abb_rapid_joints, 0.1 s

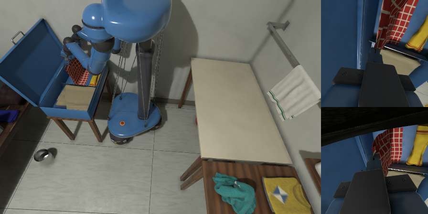R joints 13 5 107 5 -91 80, 533 -298 257, 38 0 -92, -92 2 -38, 3. L joints -43 26 78 -14 -86 -50, 538 -131 255, 38 -1 -93, -93 1 -38, 2. Torso joints 570. Base. Camera -172 939 1215, -7 -58 -81, -99 -2 10
T_ROB_R: MoveAbsJ [12.5,5.2,107.4,4.5,-90.5,79.7], vmax, fine, tool0;
T_ROB_R: g_MoveTo 2.5;
T_ROB_L: MoveAbsJ [-42.6,25.7,77.9,-14.4,-86.5,-49.6], vmax, fine, tool0;
T_ROB_L: g_MoveTo 2.3;
Set_torso [570.4];
Set_base [0.0,0.0,0.0];

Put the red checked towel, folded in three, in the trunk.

T_ROB_R: MoveAbsJ [11.9,7.3,102.2,4.0,-88.1,79.9], vmax, fine, tool0;
T_ROB_R: g_MoveTo 4.6;
T_ROB_L: MoveAbsJ [-41.5,27.6,72.3,-13.9,-83.0,-50.4], vmax, fine, tool0;
T_ROB_L: g_MoveTo 0.0;
Set_base [0.0,0.1,0.0];
